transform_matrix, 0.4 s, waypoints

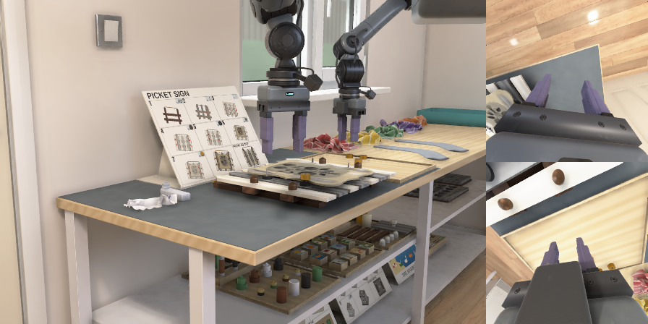R 242 -431 113, 0 0 -100, 81 -59 0, 37. L 341 234 182, 0 0 -100, 79 61 0, 60. Base. Camera 165 1299 354, 23 -95 -19, -97 -24 0
right matrix: 0.592 0.806 -0.005 0.242 0.806 -0.592 0.001 -0.431 -0.002 -0.005 -1.000 0.113; gripper: 0.037
left matrix: -0.609 0.793 -0.001 0.341 0.793 0.609 -0.002 0.234 -0.001 -0.002 -1.000 0.182; gripper: 0.060
base: 0.000 0.000 0.000

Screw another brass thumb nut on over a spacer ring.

right matrix: 0.813 0.583 -0.005 0.211 0.583 -0.813 -0.002 -0.571 -0.005 -0.001 -1.000 0.078
left matrix: -0.609 0.793 -0.001 0.341 0.793 0.609 -0.001 0.235 0.000 -0.001 -1.000 0.182
